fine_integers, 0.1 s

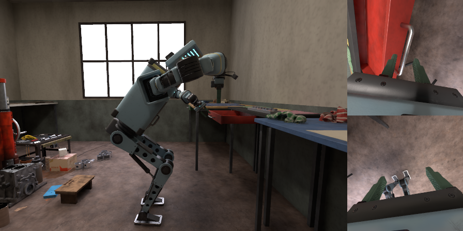R 450 -290 895, 0 0 -100, -22 -98 0, 98. L 489 301 755, 70 0 -71, -71 -1 -70, 40. Base. Camera 216 -1282 921, -2 99 -11, 100 2 0
44976,-29020,89470,31209,-3506,-27,9800,48943,30116,75519,-17683,17566,-7275,3964,0,0,0

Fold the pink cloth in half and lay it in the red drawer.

46655,-28082,89470,30938,-5405,-28,9300,49061,30119,77521,-18551,18408,-6272,3964,-26,1,4
